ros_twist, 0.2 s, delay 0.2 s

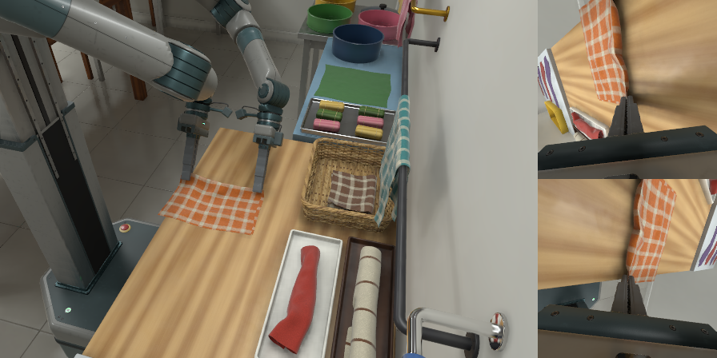R 348 -4 841, 2 -65 -76, 3 -76 65, 2. L 553 3 841, 2 -65 -76, -2 76 -65, 2. Base. Camera 766 -798 1616, -17 73 -67, 97 25 3

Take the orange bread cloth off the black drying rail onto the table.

right_twist: {linear: {x: 0.001, y: -0.012, z: 0.013}, angular: {x: 0.00, y: 0.00, z: 0.00}}
right_gripper: {position: 0.013}
left_twist: {linear: {x: 0.001, y: -0.013, z: 0.006}, angular: {x: 0.00, y: 0.00, z: 0.00}}
left_gripper: {position: 0.013}
cmd_vel: {linear: {x: 0.000, y: 0.000}, angular: {z: 0.00}}
